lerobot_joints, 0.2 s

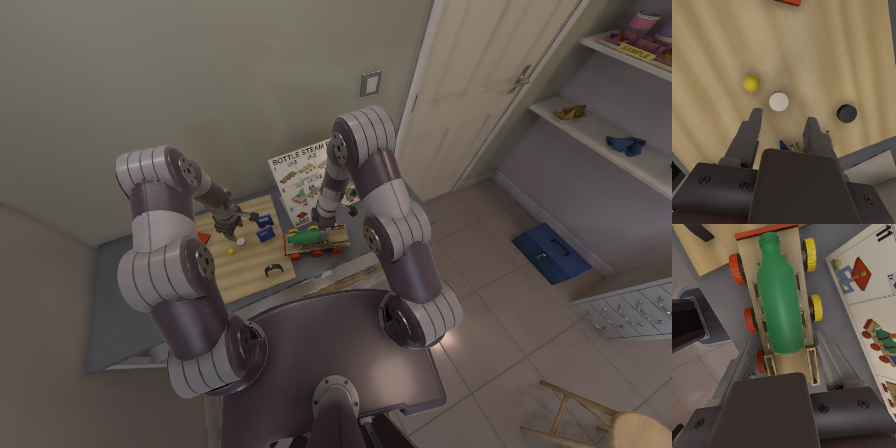R joints -16 53 -11 121 -138 -17 67, 427 -38 122, 2 21 -98, 100 -2 2, 70. L joints 8 41 22 93 -26 18 84, 489 277 104, 11 15 -98, 92 -38 5, 51. Torso joints 794. Base. Camera 11 -12 835, 51 -10 -85, -19 -98 0
{"right_j1.pos": -16.0, "right_j2.pos": 53.0, "right_j3.pos": -11.3, "right_j4.pos": 120.6, "right_j5.pos": -138.0, "right_j6.pos": -17.0, "right_j7.pos": 67.0, "right_grip.pos": 75, "left_j1.pos": 7.6, "left_j2.pos": 41.1, "left_j3.pos": 22.1, "left_j4.pos": 92.6, "left_j5.pos": -25.9, "left_j6.pos": 18.0, "left_j7.pos": 84.3, "left_grip.pos": 54, "t1.pos": 793.8, "forward.pos": 0.0, "left.pos": 0.0, "turn_left.pos": 0.0}

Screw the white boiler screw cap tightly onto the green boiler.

{"right_j1.pos": -16.0, "right_j2.pos": 52.9, "right_j3.pos": -11.3, "right_j4.pos": 120.6, "right_j5.pos": -138.0, "right_j6.pos": -17.0, "right_j7.pos": 67.0, "right_grip.pos": 75, "left_j1.pos": 8.9, "left_j2.pos": 47.5, "left_j3.pos": 21.1, "left_j4.pos": 86.1, "left_j5.pos": -20.1, "left_j6.pos": 23.1, "left_j7.pos": 92.7, "left_grip.pos": 54, "t1.pos": 793.9, "forward.pos": 0.0, "left.pos": -0.1, "turn_left.pos": 0.0}
